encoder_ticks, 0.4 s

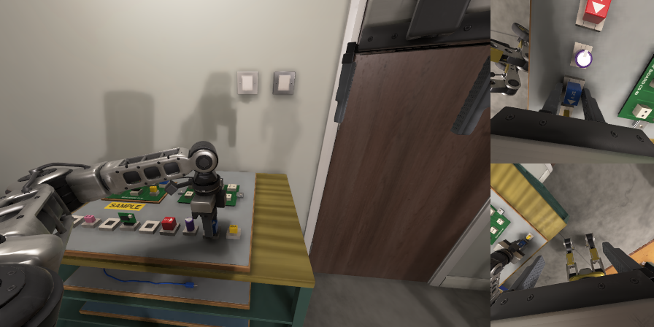R joints 150 -4 -125 56 -22 101 -133, 403 15 368, 0 0 -100, 0 -100 0, 110. L joints 63 75 -59 119 87 -98 -19, 364 327 49, 0 0 -100, 88 47 0, 37. Torso joints 278. Base. Camera 117 51 405, 76 50 -42, 55 -83 0
3755,2000,623,2687,1795,3202,536,110,2770,2899,1378,3404,3035,933,1828,37,278,0,0,2048

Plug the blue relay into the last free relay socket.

3755,2000,623,2687,1795,3202,536,110,2769,2901,1379,3405,3036,934,1826,0,278,0,0,2048
